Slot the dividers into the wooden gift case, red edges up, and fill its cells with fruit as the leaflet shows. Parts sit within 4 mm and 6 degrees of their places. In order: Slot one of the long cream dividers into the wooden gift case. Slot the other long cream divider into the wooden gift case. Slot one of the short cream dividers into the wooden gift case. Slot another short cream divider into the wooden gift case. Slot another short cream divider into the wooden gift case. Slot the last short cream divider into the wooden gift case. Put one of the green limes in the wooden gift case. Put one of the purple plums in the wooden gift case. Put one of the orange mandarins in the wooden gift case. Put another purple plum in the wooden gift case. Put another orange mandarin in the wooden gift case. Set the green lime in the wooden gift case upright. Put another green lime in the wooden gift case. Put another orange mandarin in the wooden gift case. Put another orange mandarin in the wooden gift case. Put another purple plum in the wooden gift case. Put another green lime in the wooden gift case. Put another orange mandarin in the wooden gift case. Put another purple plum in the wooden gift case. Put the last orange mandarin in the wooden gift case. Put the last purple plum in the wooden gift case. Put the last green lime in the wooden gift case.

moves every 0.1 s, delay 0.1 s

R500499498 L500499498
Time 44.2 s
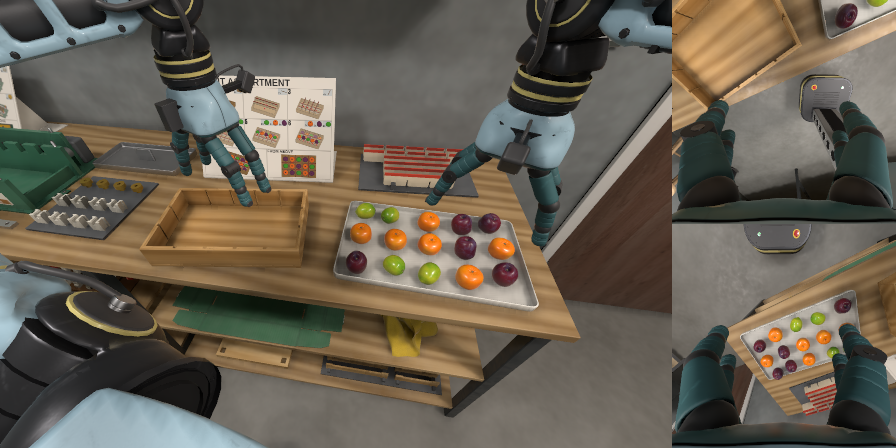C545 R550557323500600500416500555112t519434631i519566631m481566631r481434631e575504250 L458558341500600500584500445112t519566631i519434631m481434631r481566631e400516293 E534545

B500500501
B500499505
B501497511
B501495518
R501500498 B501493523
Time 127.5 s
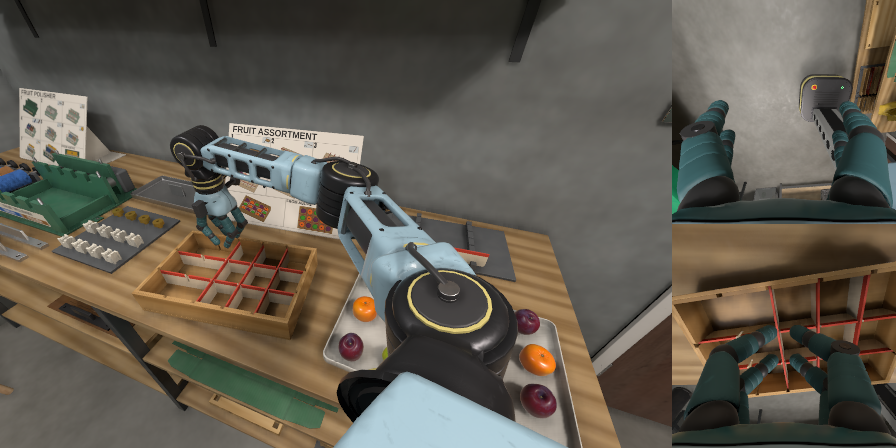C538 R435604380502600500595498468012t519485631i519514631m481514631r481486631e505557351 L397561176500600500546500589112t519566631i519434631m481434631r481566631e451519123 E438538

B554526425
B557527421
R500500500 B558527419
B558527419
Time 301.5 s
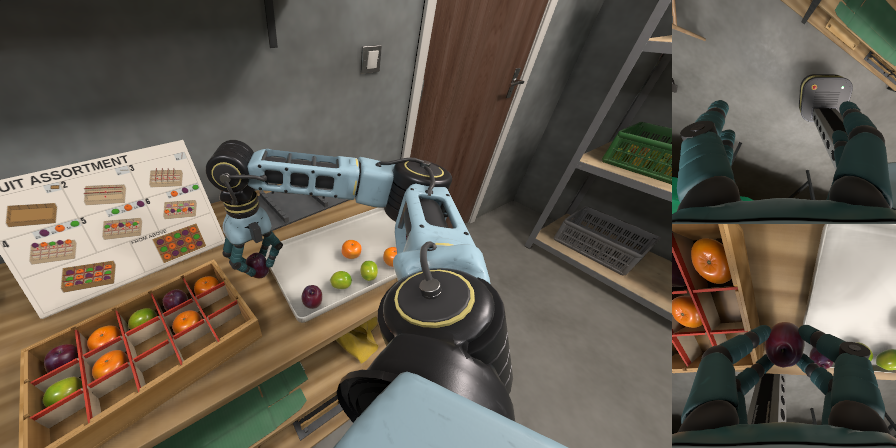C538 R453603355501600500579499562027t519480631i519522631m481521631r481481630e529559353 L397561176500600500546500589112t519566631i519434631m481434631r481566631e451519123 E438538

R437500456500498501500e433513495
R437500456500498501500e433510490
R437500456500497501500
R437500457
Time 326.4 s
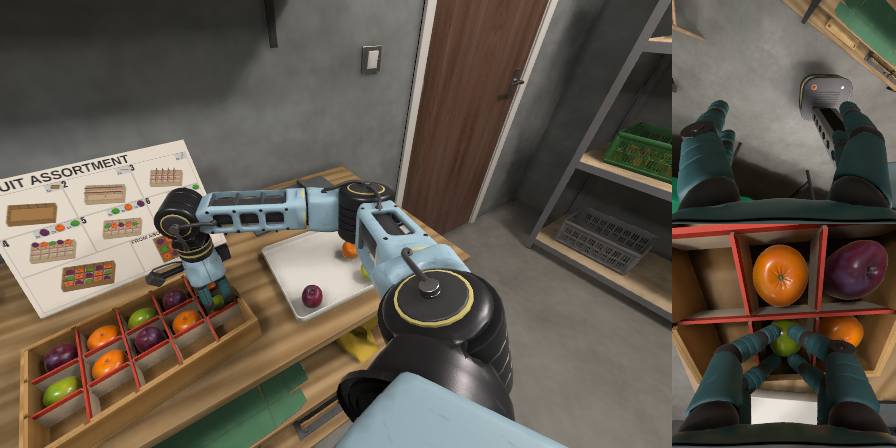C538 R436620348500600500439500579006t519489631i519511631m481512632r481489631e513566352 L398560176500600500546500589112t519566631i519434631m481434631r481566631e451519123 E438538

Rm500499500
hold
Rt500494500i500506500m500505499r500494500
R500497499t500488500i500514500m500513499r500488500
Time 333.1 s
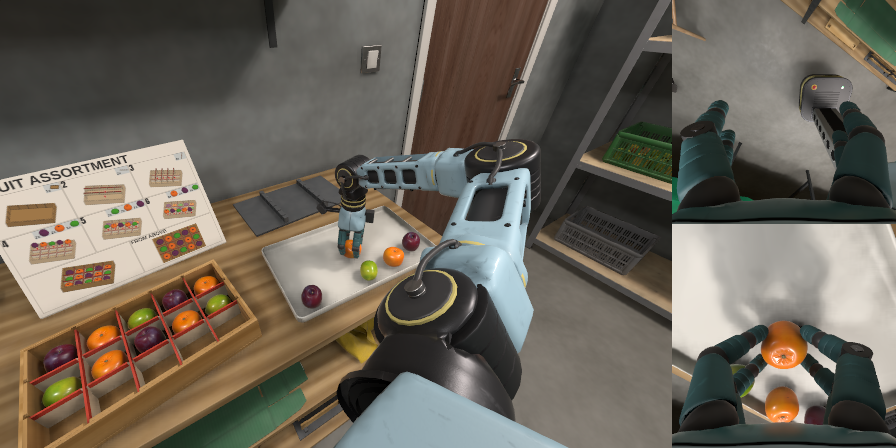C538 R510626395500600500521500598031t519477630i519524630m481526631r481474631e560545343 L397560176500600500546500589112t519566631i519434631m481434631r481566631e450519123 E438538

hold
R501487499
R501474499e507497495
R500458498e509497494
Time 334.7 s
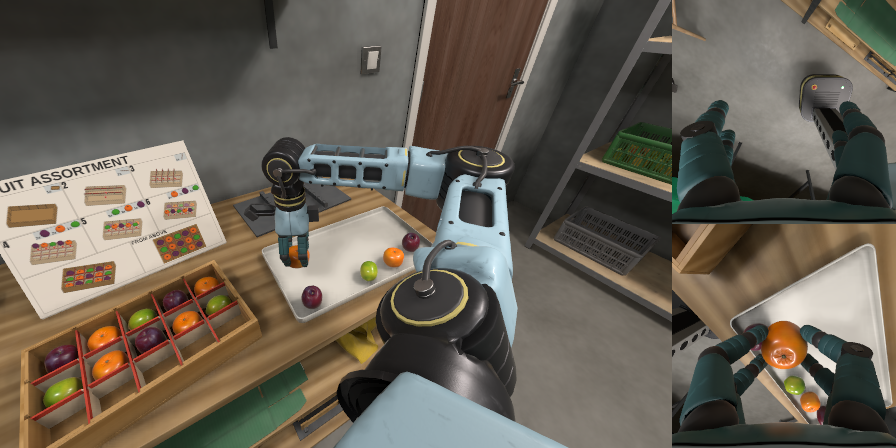C538 R474605363500600501490499600031t519477630i519524630m481526631r481474631e549551349 L397561176500600500546500589112t519566631i519434631m481434631r481566631e451519123 E438538

R444499447499486501500
R443499447499486501500
R443500447499487500500e437521508
R443500447500487500500
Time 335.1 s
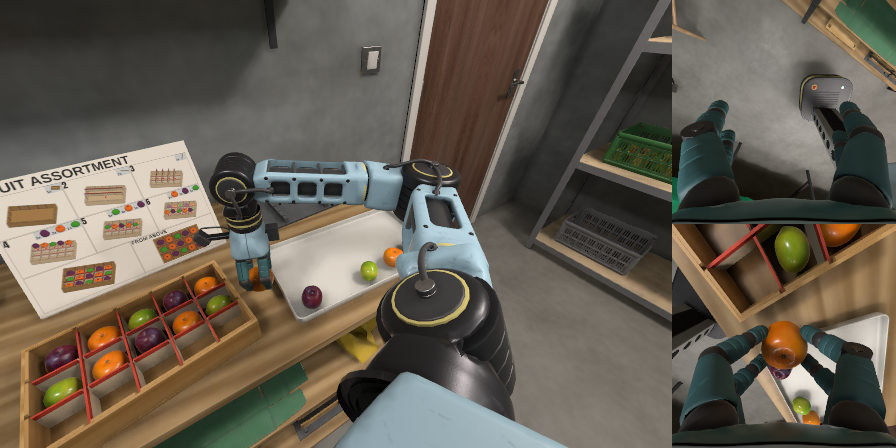C538 R456605346500600500476500597031t519477630i519524630m481526631r481474631e532559353 L397561176500600500546500589112t519566631i519434631m481434631r481566631e451519123 E438538

R444499447500486501500
R444499447500486501500
R444499447500486501500
R444499448500486501500
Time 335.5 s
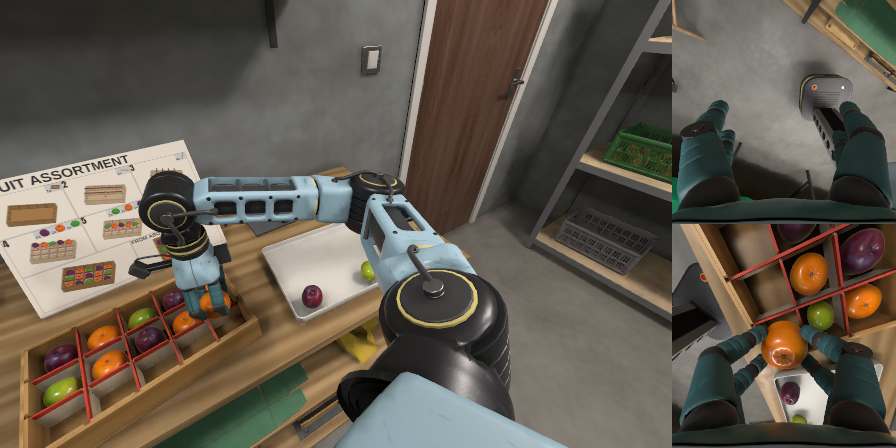C538 R439605330500600500462500592031t519477630i519524630m481526631r481474631e511563352 L398560176500600500546500589112t519566631i519434631m481434631r481566631e451519123 E438538

R444500447500486501500
R444499447500486501500
R444500447500486501500
R444499448500486501500
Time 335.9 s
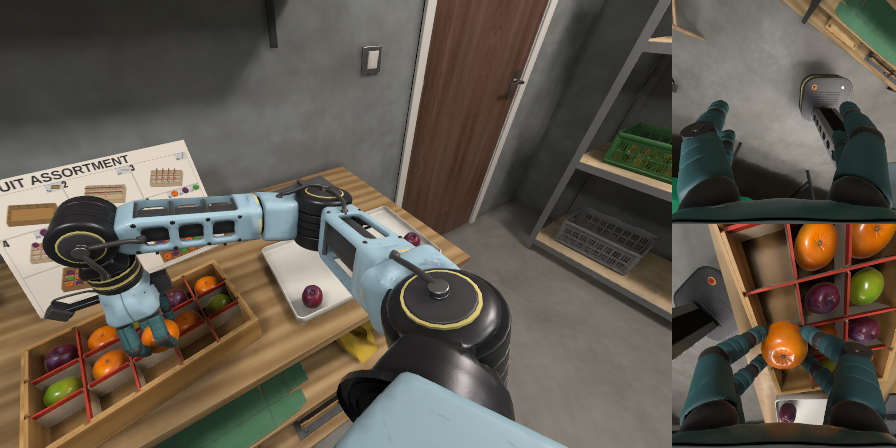C538 R421605314501600500448500586031t519477630i519524630m481526631r481474631e490565344 L398560176500600500546500589112t519566631i519434631m481434631r481566631e451519123 E438538

R445500448500487501500
R447502451500487502500
R451505455500489502500
R460509463500492502500
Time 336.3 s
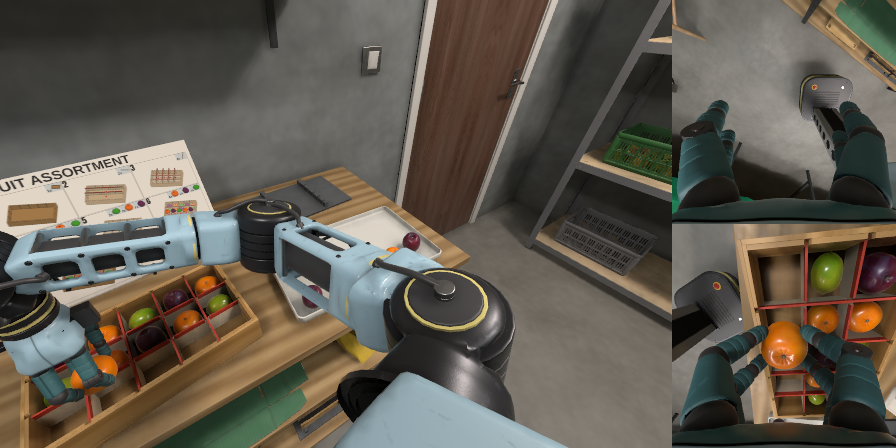C538 R405606299501600500437501578031t519477630i519524630m481526631r481474631e473563330 L398561176500600500546500589112t519566631i519434631m481434631r481566631e451519123 E438538

R470511472
R482509484
hold
hold
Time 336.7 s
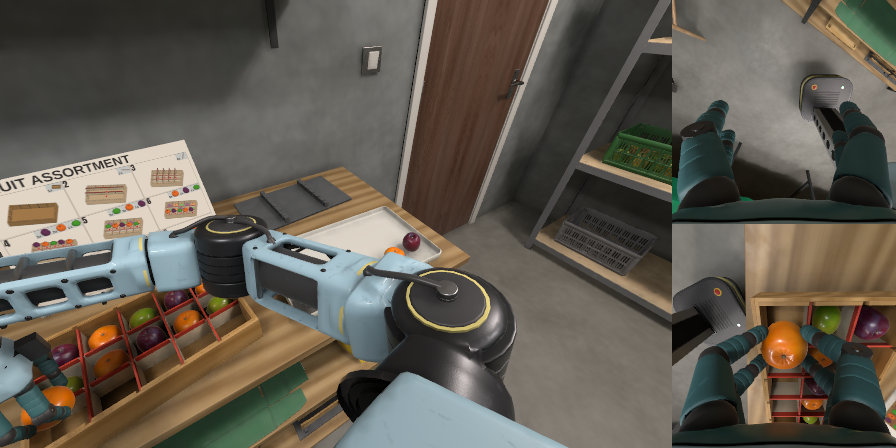C538 R397608291500600500434500575031t519477630i519524630m481526631r481474631e467563322 L398561176500600500546500589112t519566631i519434631m481434631r481566631e451519123 E438538

hold
R501500500
hold
hold
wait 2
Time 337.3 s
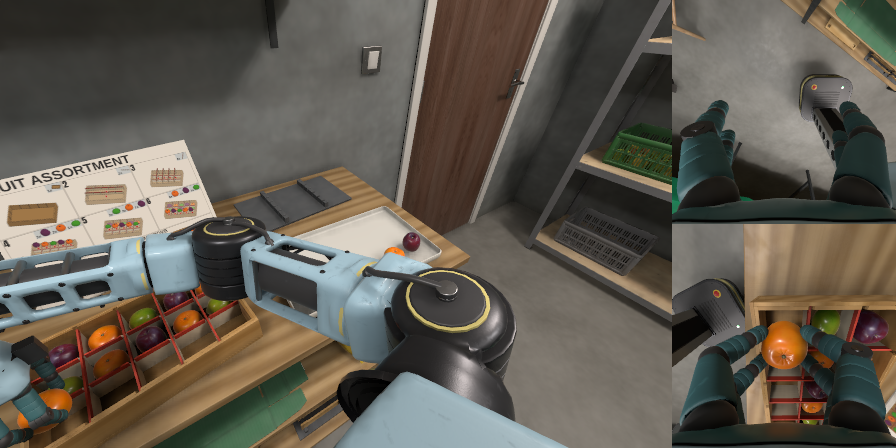C538 R396609291499600500434500575031t519477630i519524630m481526631r481474631e467563321 L398561176500600500546500589112t519566631i519434631m481434631r481566631e451519123 E438538

hold
R502499501
R502499502
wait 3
R502508501
R502515501500500499500
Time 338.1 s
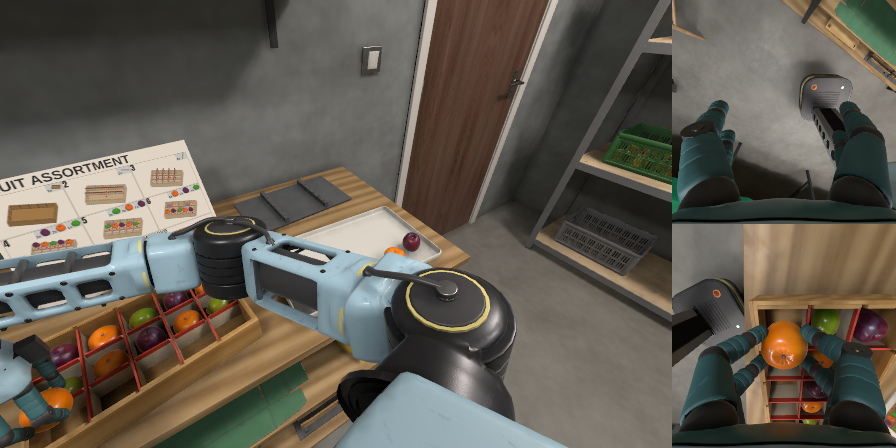C538 R397609292499600500434500575031t519477630i519524630m481526631r481474631e467563322 L398561176500600500546500589112t519566631i519434631m481434631r481566631e451519123 E438538

R502519501
R502517501t500504499i500492498m500489497r500510497
R502512500t500501499i500497499m500496499r500504499
Rt500499500i500501500m500501500r500499500
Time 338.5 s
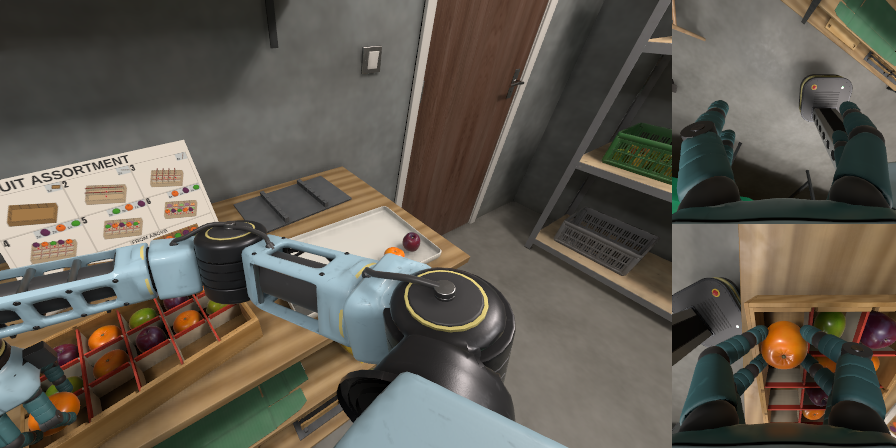C538 R397614292501600500434500575031t519477630i519524630m481526631r481474631e467565321 L398561176500600500546500589112t519566631i519434631m481434631r481566631e451519123 E438538

Rt500497500i500503500m500503500r500497500
hold
hold
Rt500499500i500501500r500501500
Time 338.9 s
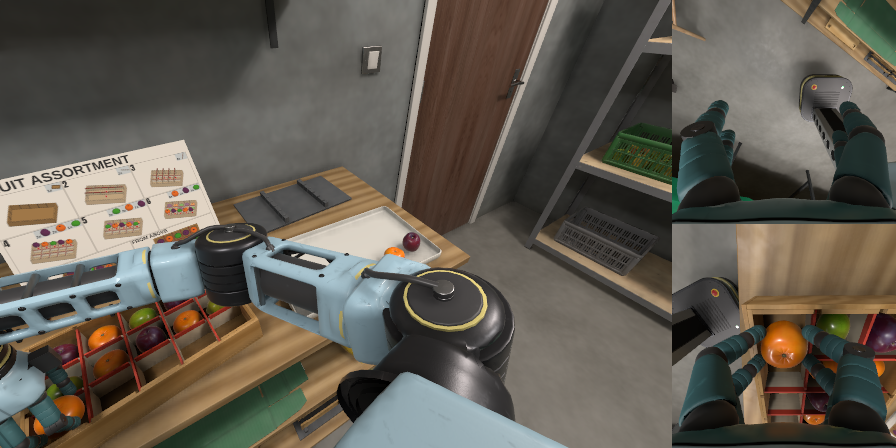C538 R397616292500600500434500575037t519474630i519527630m481529631r481471631e467566321 L398561176500600500546500589112t519566631i519434631m481434631r481566631e451519123 E438538

Rt500498500i500501500r500501500
Ri500502500
Rt500498501r500499500
hold
Ri500501501
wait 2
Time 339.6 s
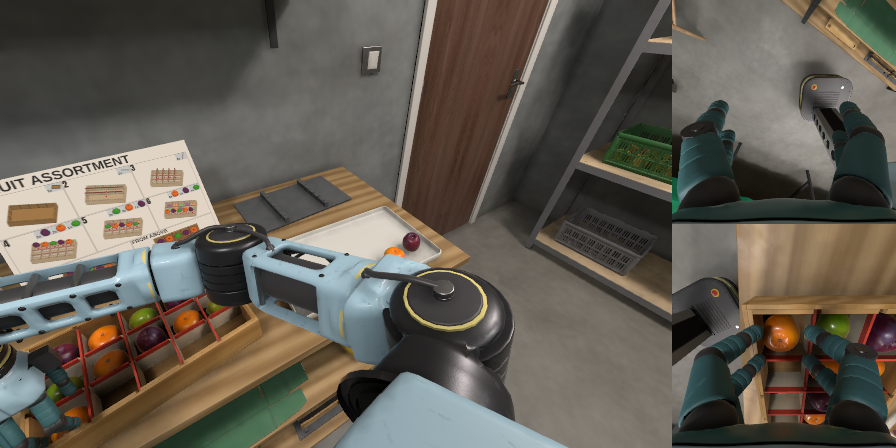C538 R397616292500600500434500575042t519471631i519529631m481529631r481471631e467566321 L398561176500600500546500589112t519566631i519434631m481434631r481566631e451519123 E438538

R501500501t500512500i500489500m500488500r500512500
Ri500488500
R501502501t500512500i500487500m500488500r500512500
R502503500i500494500m500495500r500505500
R502503500t500502500
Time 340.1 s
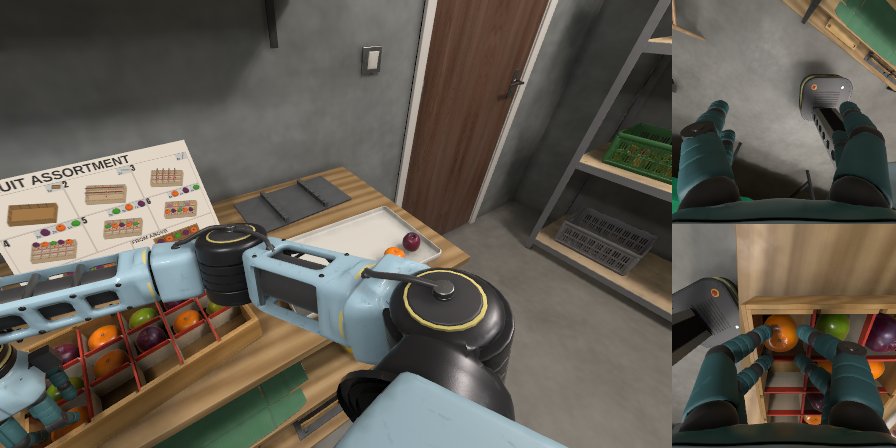C538 R397616292500600500434500575018t519483631i519518631m481518631r481482631e467566321 L398561176500600500546500589112t519566631i519434631m481434631r481566631e451519123 E438538

R502503500t500505498i500493497m500493498r500507498
R502502500500500501500t500501500i500498500m500498500r500502500
R502503500
Rt500498501
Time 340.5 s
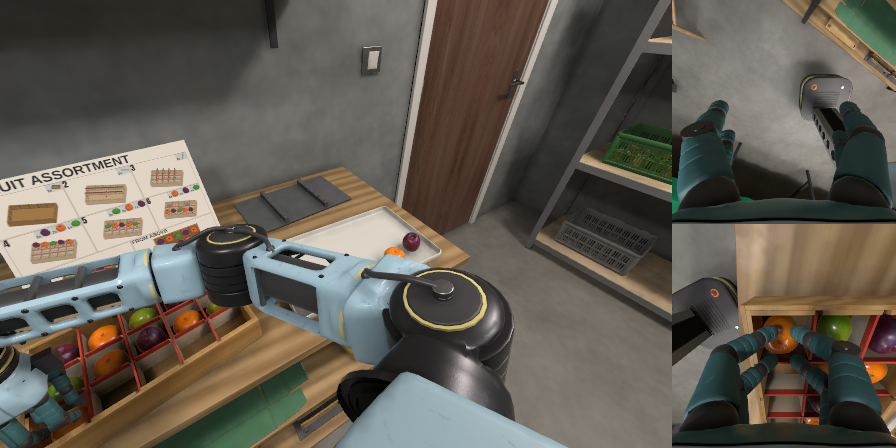C538 R397617292500600500434500575011t519487631i519514630m481514630r481486630e468566321 L398561176500600500546500589112t519566631i519434631m481434631r481566631e451519123 E438538

R502503500
hold
R501503500
R501504501
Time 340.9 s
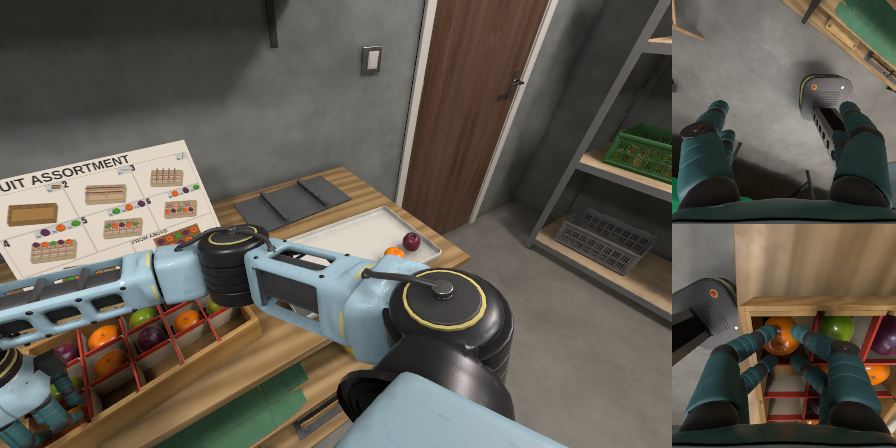C538 R397618292500600500434500575013t519485631i519515631m481515631r481485631e468567322 L398561176500600500546500589112t519566631i519434631m481434631r481566631e451519123 E438538

R501505501
R500504501
R498502501
R497500500
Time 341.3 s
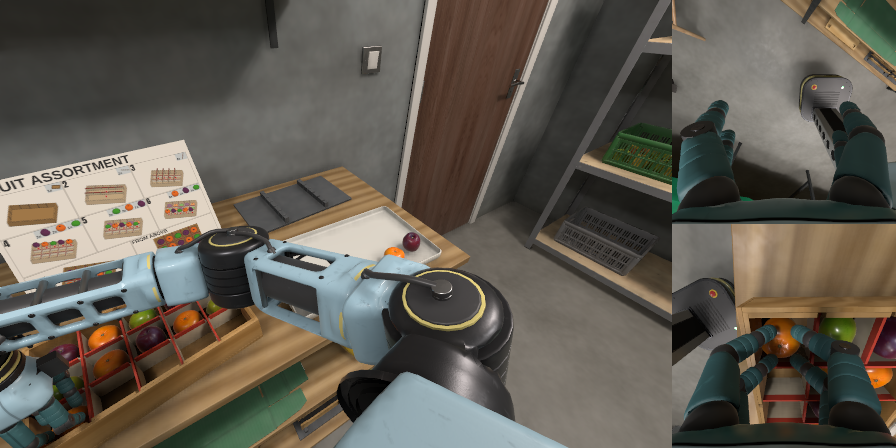C538 R397619292500600500434500575013t519485631i519515631m481515631r481485631e468567321 L398561176500600500546500589112t519566631i519434631m481434631r481566631e451519123 E438538

R496499501
R496500501
R496500501
R497500501
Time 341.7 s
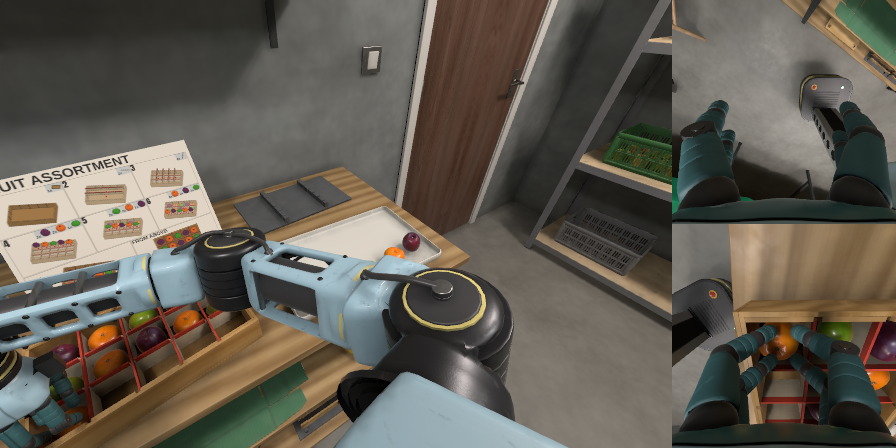C538 R395619292500600500434500575013t519485631i519515631m481515631r481485631e467567320 L398561176500600500546500589112t519566631i519434631m481434631r481566631e451519123 E438538

hold
hold
Rr500501500
hold
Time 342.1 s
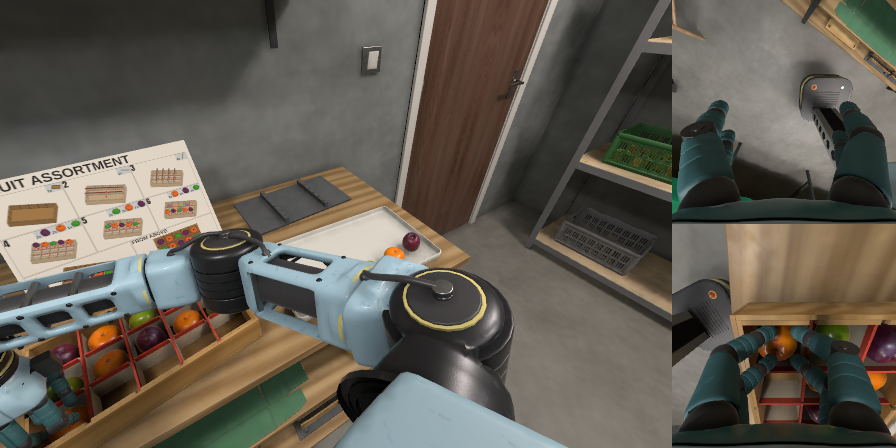C538 R394619292500600500434500575013t519485631i519515631m481515631r481485631e466567319 L398561176500600500546500589112t519566631i519434631m481434631r481566631e451519123 E438538

hold
R502496500t500492500i500508500m500509500r500492500
R503493500r500490500
R506489500m500507500
R508488499r500497500
R507491499
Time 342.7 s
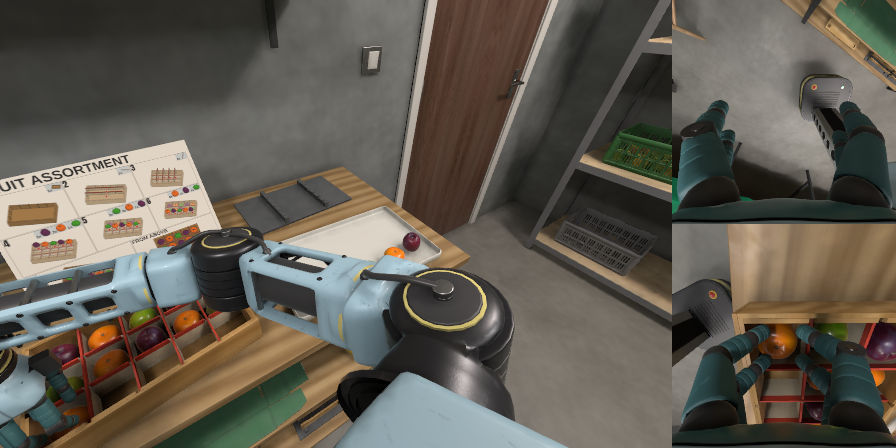C538 R395617292500600500434500575028t519478631i519522631m481522631r481476631e467566320 L398561176500600500546500589112t519566631i519434631m481434631r481566631e451519123 E438538

hold
R503498500500501500500
hold
hold
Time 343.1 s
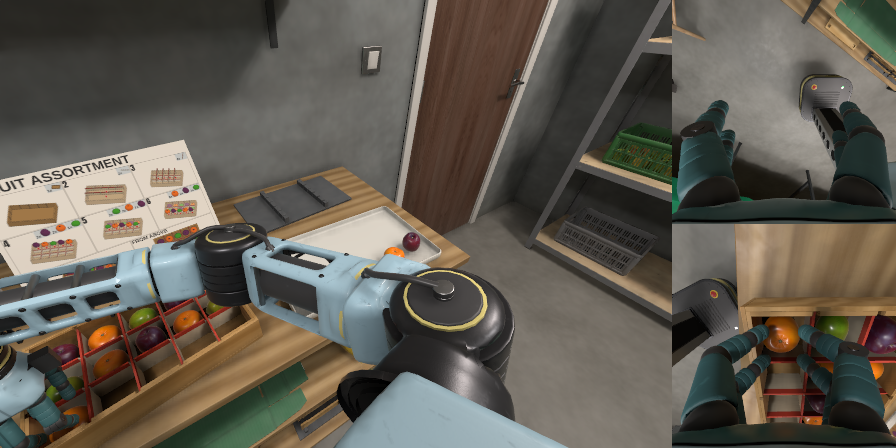C538 R396616292500600500435500576029t519477631i519523631m481523631r481477631e467566321 L398561176500600500546500589112t519566631i519434631m481434631r481566631e451519123 E438538

hold
hold
R501501500t500506500i500494500m500495500r500505500
R502503500
R502504500t500506500i500494500m500495500r500505500
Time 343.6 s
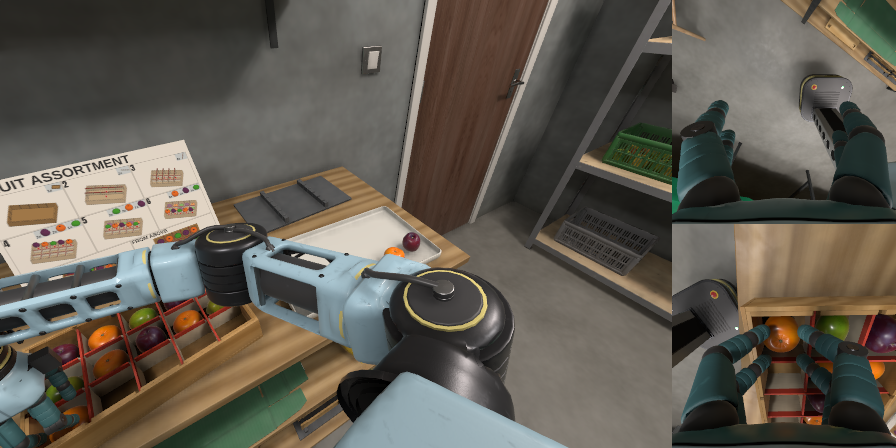C538 R396616291500600500435500576022t519481631i519519631m481520631r481480631e467566321 L398561176500600500546500589112t519566631i519434631m481434631r481566631e451519123 E438538

R502505500t500504500i500496500m500495500r500505500
R502505500t500503499i500495499m500496499r500504499
R502506500t500507498i500490497m500491497r500509497
R502506500t499500500i500499500m500499500r500502500
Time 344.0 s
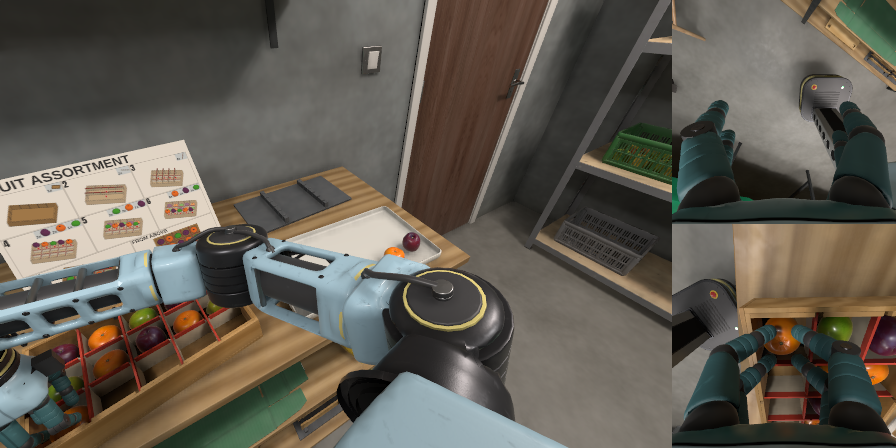C538 R397618291500600500435500576010t519486630i519513631m481514630r481485630e468566321 L398561176500600500546500589112t519566631i519434631m481434631r481566631e451519123 E438538

R502506501t500498501r500500501
R500504501t500497501i500504501
R499502501
R497501501
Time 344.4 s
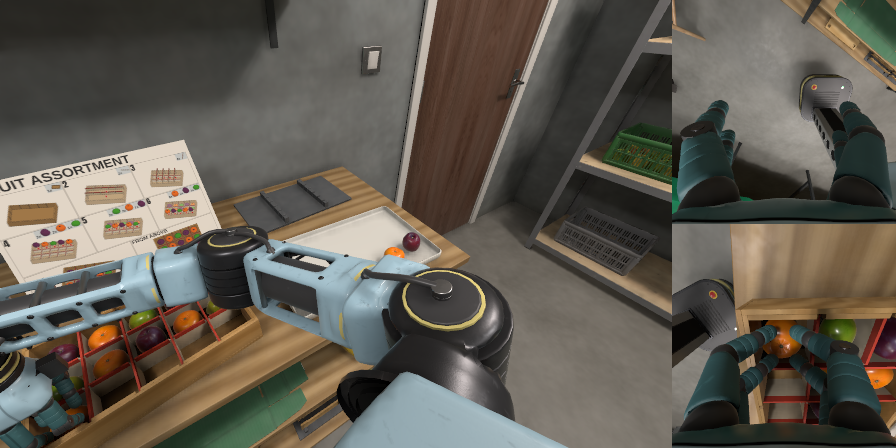C538 R396620291500600500435500576013t519485631i519514631m481515631r481485631e468567321 L398561176500600500546500589112t519566631i519434631m481434631r481566631e451519123 E438538

R496500501i500501500
R496500501500500500500
R496500502
hold
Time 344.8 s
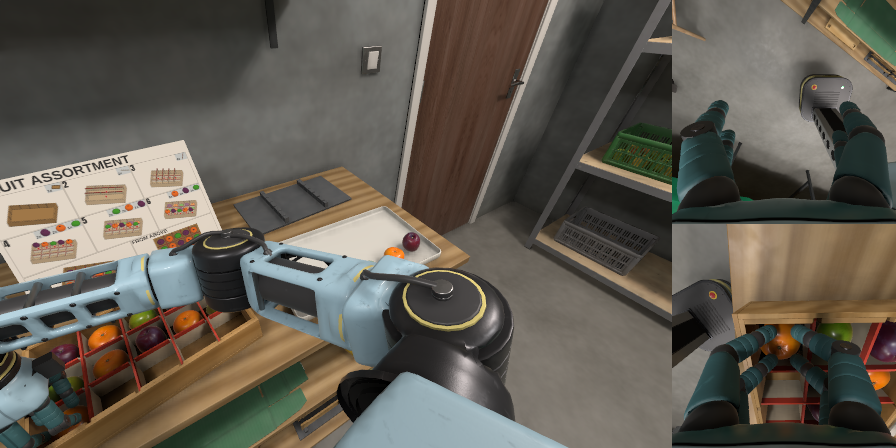C538 R395620292500600500435500576014t519485631i519515631m481515631r481485631e466567320 L398561176500600500546500589112t519566631i519434631m481434631r481566631e451519123 E438538

R499500501
R500500500500500500500
hold
hold
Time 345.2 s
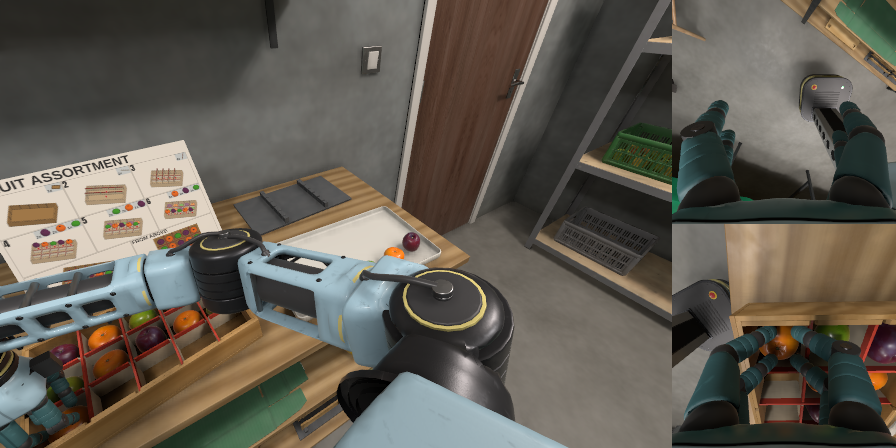C538 R394619292500600500435500576014t519485631i519515631m481515631r481485631e466566319 L398561176500600500546500589112t519566631i519434631m481434631r481566631e451519123 E438538

hold
R502497501t500494500i500506500m500506500r500494500
R504493500t500492500i500508500m500508500r500490500
R506489500
R508488500r500495500
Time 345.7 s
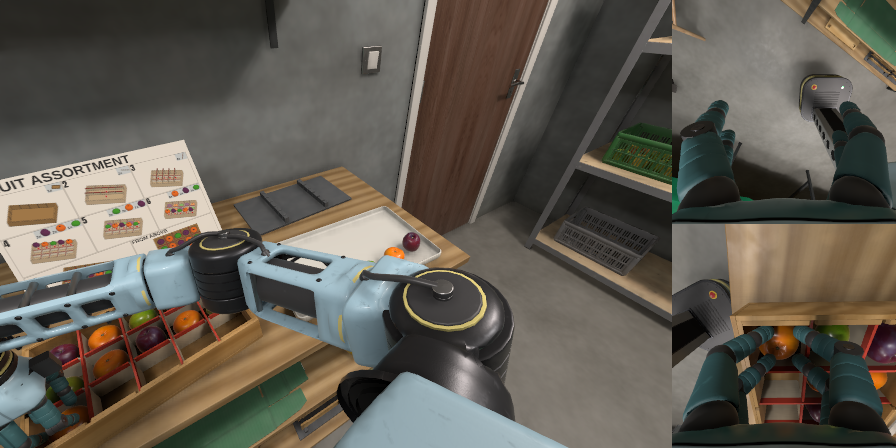C538 R395619292500600500435500576025t519479631i519520631m481520631r481479631e467566320 L398561176500600500546500589112t519566631i519434631m481434631r481566631e451519123 E438538

R507491500m500502500r500499500
R505495500r500501500
hold
hold
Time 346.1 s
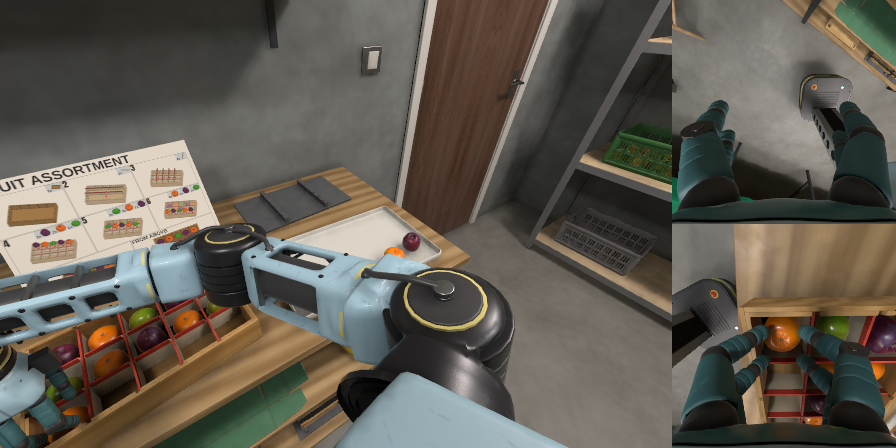C538 R396616292500600500435500576029t519477631i519523631m481523631r481476631e467565321 L398560176500600500546500589112t519566631i519434631m481434631r481566631e451519123 E438538

hold
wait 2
R502486500t500493500i500507500m500507500r500493500
R503473502
R507465506500503500500
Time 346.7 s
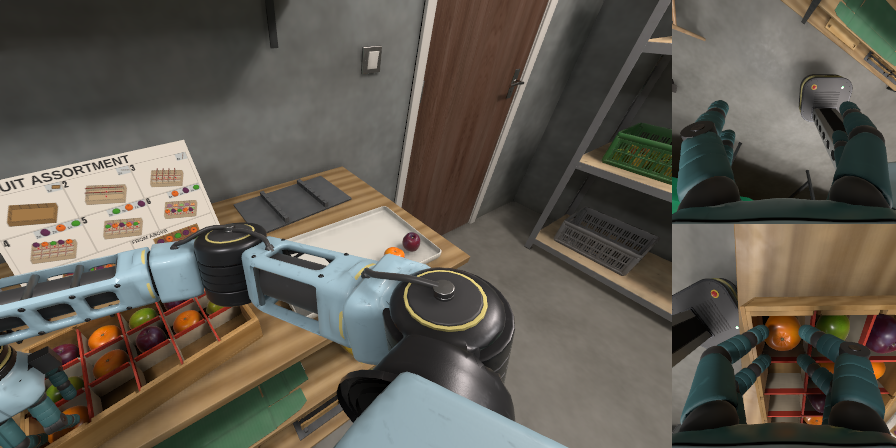C538 R397614292500600500435500576036t519474631i519526631m481525631r481474631e467564321 L398561176500600500546500589112t519566631i519434631m481434631r481566631e451519123 E438538

R513467513500508500500m500503500
R522476521500514500500
R530485530500520500500
R536492536500524500500e531507534
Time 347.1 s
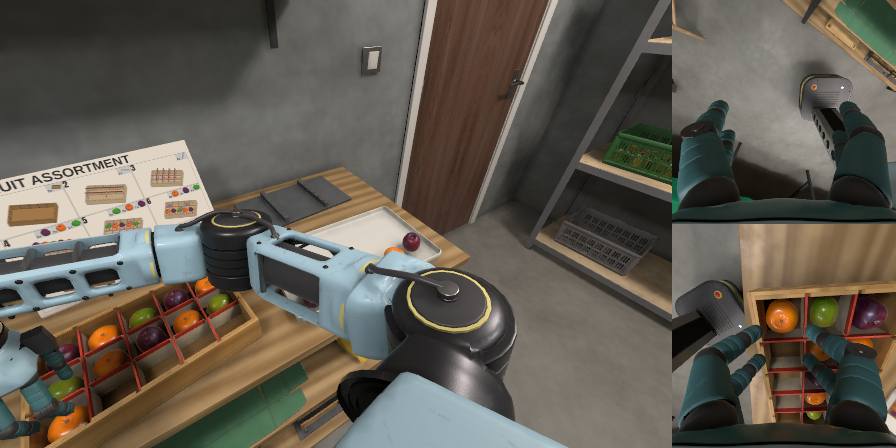C538 R400605296500600500442500581043t519470631i519530631m481530631r481470631e471562328 L398561176500600500546500589112t519566631i519434631m481434631r481566631e451519123 E438538

R539496539500526500500
R541498540500527499500
R541499540500527499500
R541500540500527499500
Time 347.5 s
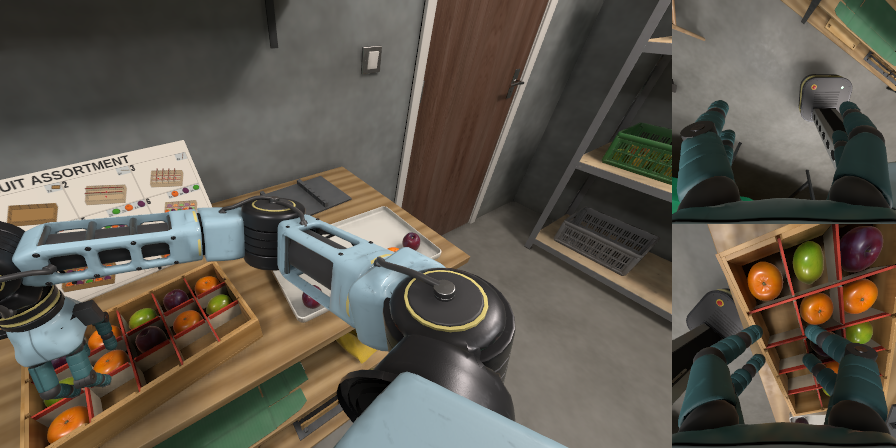C538 R411604307499600500466500594043t519470631i519530631m481530631r481470631e482564338 L398561176500600500546500589112t519566631i519434631m481434631r481566631e451519123 E438538

R541499540499527499500
R541500540499527499500
R541499541500527499500
R541500540500527499500
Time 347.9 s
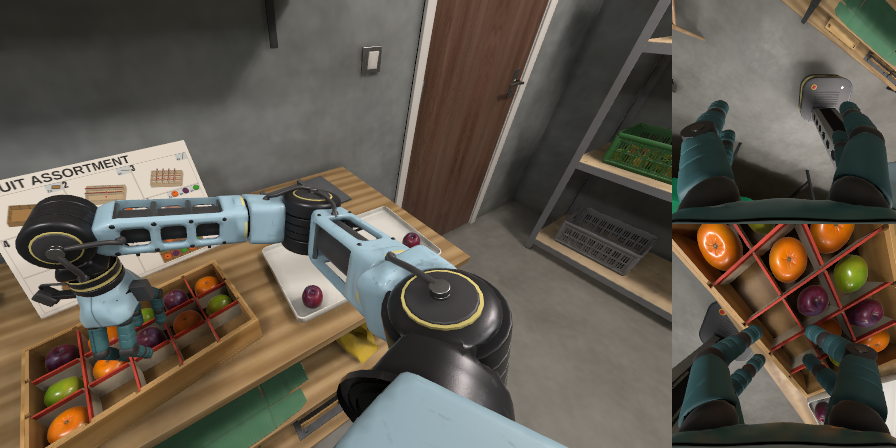C538 R423603319499600500494500600043t519470631i519530631m481530631r481470631e496565347 L398561176500600500546500589112t519566631i519434631m481434631r481566631e451519123 E438538

R541499540500526499500
R541499540500527499500
R541499540500526499500
R541499539500527499500
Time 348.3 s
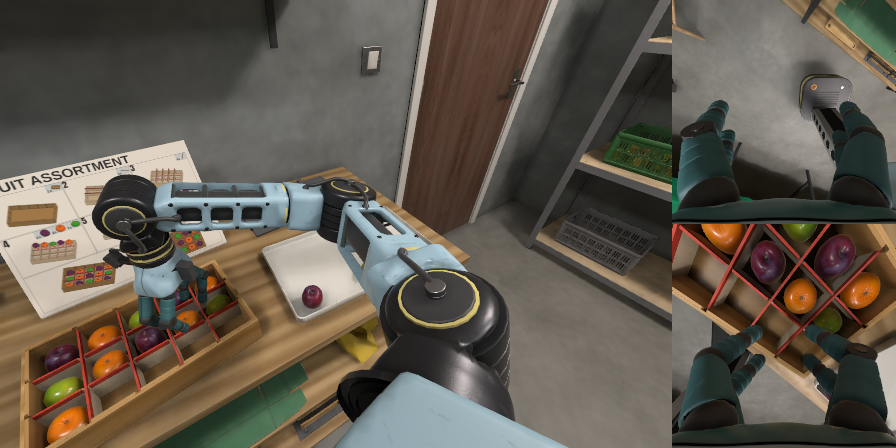C538 R435603332499600500522500598043t519470631i519530631m481530631r481470631e510564352 L398561176500600500546500589112t519566631i519434631m481434631r481566631e451519123 E438538

R541499538500526499500
R542499537500526500500
R542499536500526500500
R543499535501527500500
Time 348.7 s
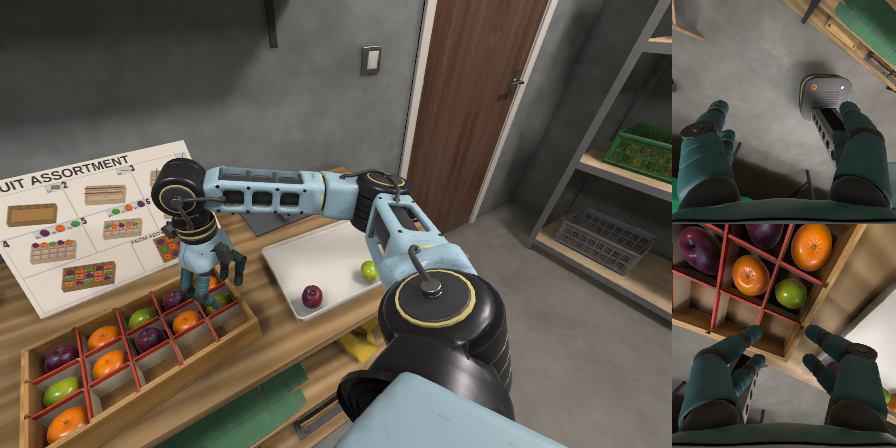C538 R448603344499600500548501588043t519470631i519530631m481530631r481470631e525561353 L398561176500600500546500589112t519566631i519434631m481434631r481566631e451519123 E438538

R544499534500527499500
R545498533500527499500
R545498532500526499500
R546498531501526500500
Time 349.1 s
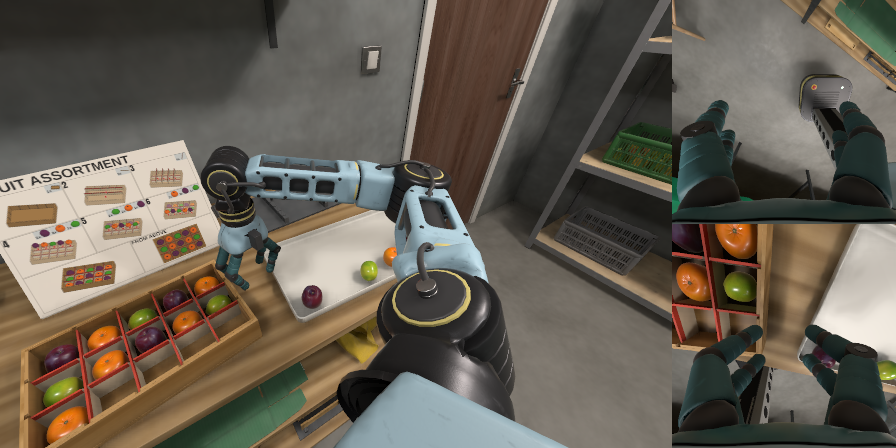C538 R461603355499600500571501570043t519470631i519530631m481530631r481470631e539556352 L397561176500600500546500589112t519566631i519434631m481434631r481566631e451519123 E438538

R547499529501526500500
R548499528500527500500
R548498527500527499500
R549498527500527499500
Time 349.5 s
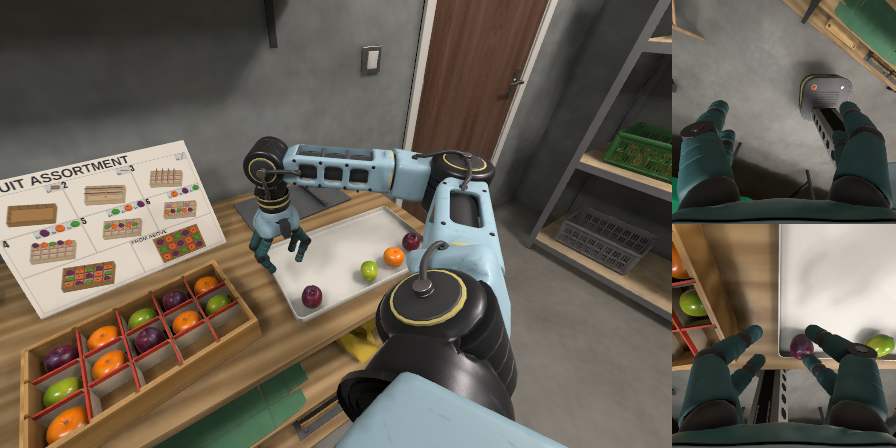C538 R475603364499600500588501547043t519470631i519530631m481530631r481470631e552550348 L397561176500600500546500589112t519566631i519434631m481434631r481566631e451519123 E438538

R549498526500526499500
R550498524500526500500
R551498523500526500500
R551498522500526500500e527483478
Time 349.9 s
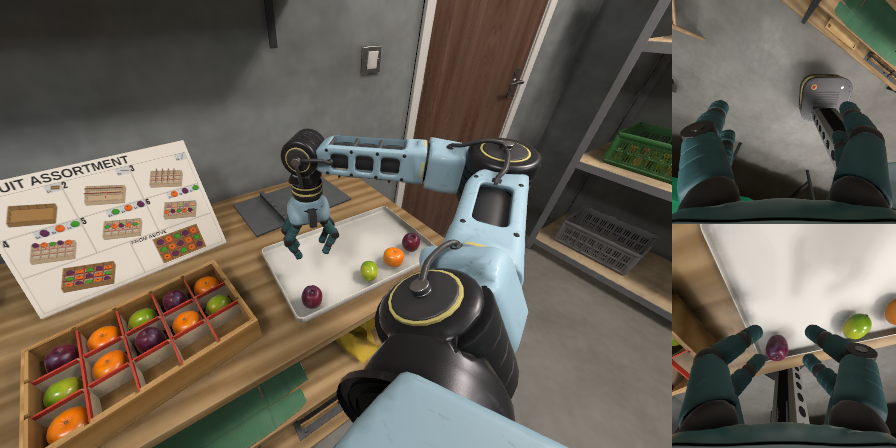C538 R490603372500600500598500521043t519470631i519530631m481530631r481470631e562543342 L397561176500600500546500589112t519566631i519434631m481434631r481566631e450519123 E438538

R552498522501527499500e524487479
R551499522501527499500
R552499522500527499500
R552499522500526500500
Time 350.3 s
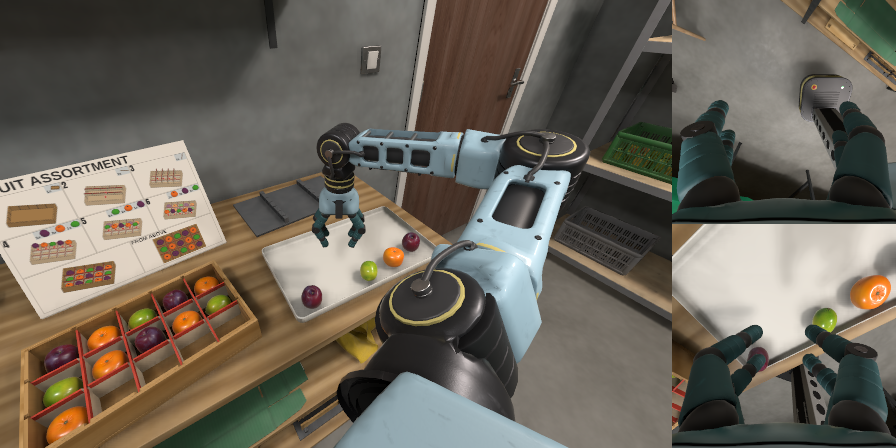C538 R505602379500600500600500492043t519470631i519530631m481530631r481470631e569539336 L397561176500600500546500589112t519566631i519434631m481434631r481566631e450519123 E438538

R552498522500526500500
R552498522501526500500
R551498522501527499500
R552498522500527499500
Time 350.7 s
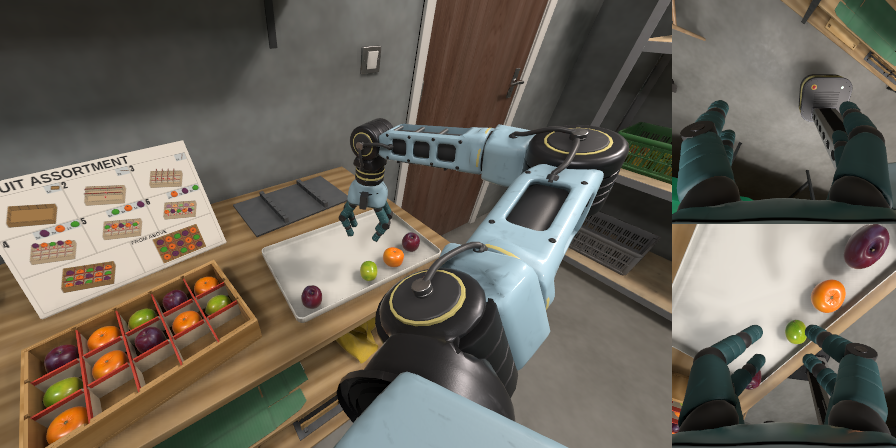C538 R521602387499600500594501465043t519470631i519530631m481530631r481470631e573536330 L397561176500600500546500589112t519566631i519434631m481434631r481566631e450519123 E438538

R551499522500526499500
R551499522500526500500e505500494
R550501521501526500500
R547506521501523500500
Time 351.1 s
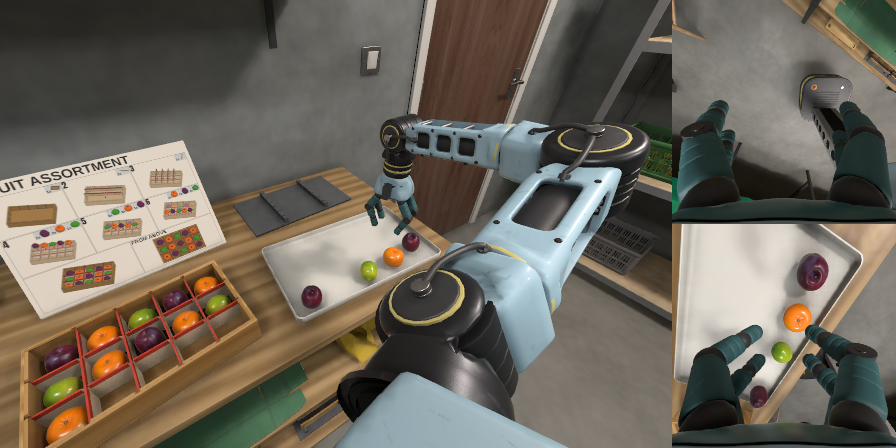C538 R537602394499600500580500440043t519470631i519530631m481530631r481470631e575535328 L397561176500600500546500589112t519566631i519434631m481434631r481566631e450519123 E438538

R543512520501519499500
R535518517500512499500
R526520513
R516516508
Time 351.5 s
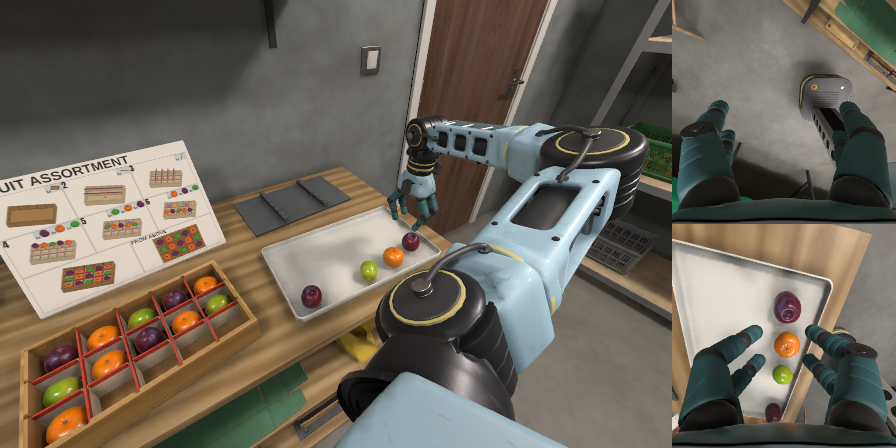C538 R549606400499600500567500425043t519470631i519530631m481530631r481470631e574537330 L397560176500600500546500589112t519566631i519434631m481434631r481566631e450519123 E438538

R508509504501501499500
hold
hold
hold
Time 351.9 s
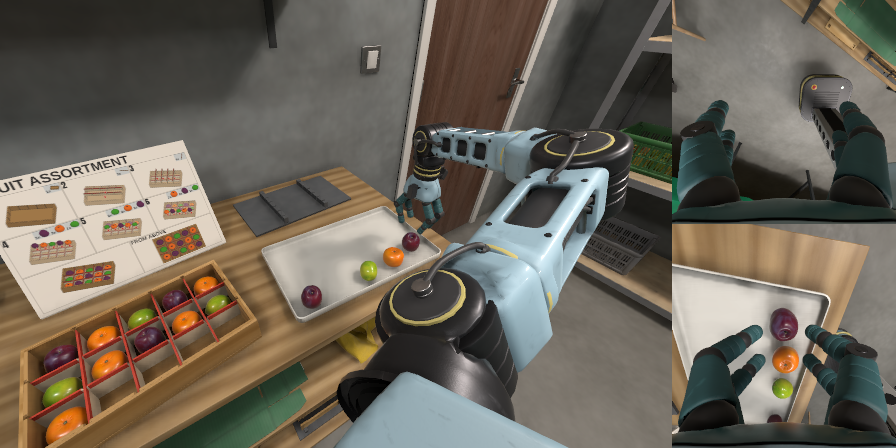C538 R552609402500600500566500424043t519470631i519530631m481530631r481470631e574537330 L397560176500600500546500589112t519566631i519434631m481434631r481566631e450519123 E438538

hold
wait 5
R499500498
hold
hold
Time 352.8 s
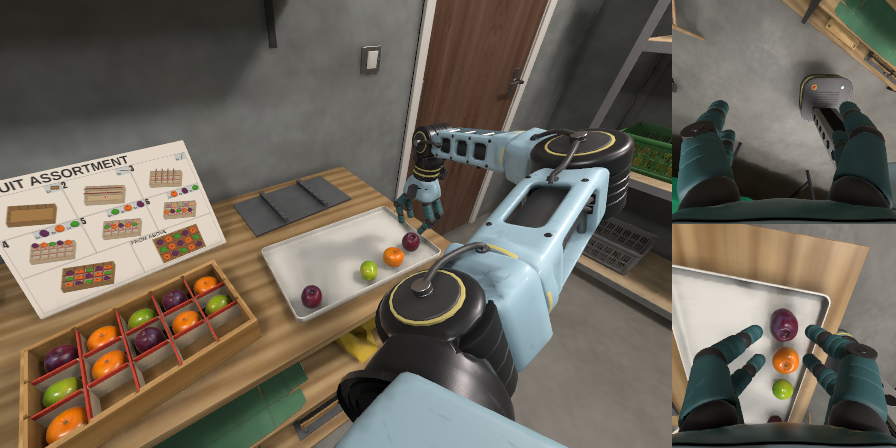C538 R552609402500600500565500424043t519470631i519530631m481530631r481470631e574537330 L397560176500600500546500589112t519566631i519434631m481434631r481566631e450519123 E438538

hold
R500499499
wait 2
R501510500500498500500
R501522500500496500500
R501532500500495501500
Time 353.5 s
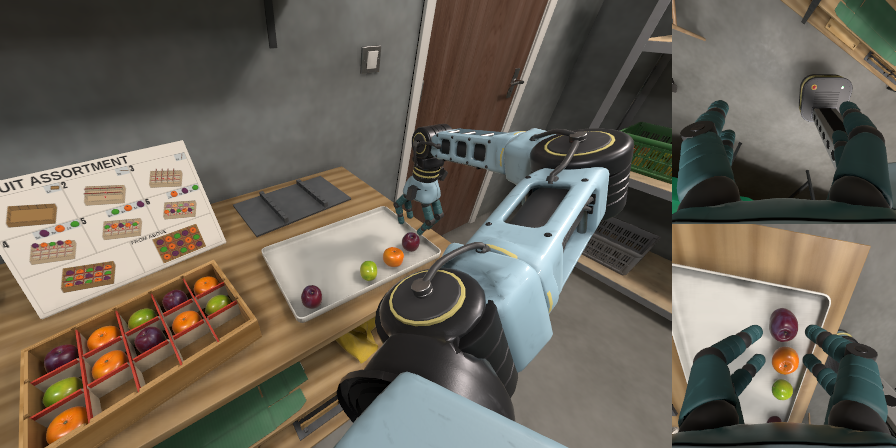C538 R552611402500600500567500425043t519470631i519530631m481530631r481470631e573538331 L397560176500600500546500589112t519566631i519434631m481434631r481566631e450519123 E438538

R501535501500495501500
R501531500
R501525500
R501515499
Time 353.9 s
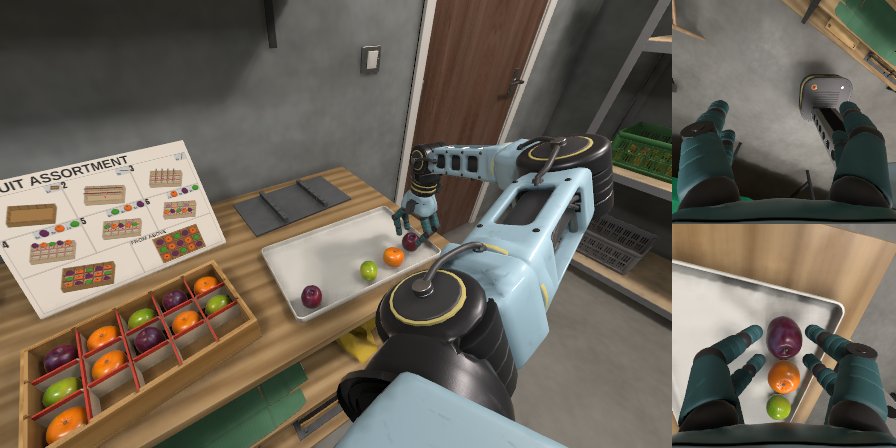C538 R552622402499600500570500428043t519470631i519530631m481530631r481470631e572540333 L397560176500600500546500589112t519566631i519434631m481434631r481566631e450519123 E438538

R500508499
hold
Rt500505500i500495500m500495500r500505500
hold
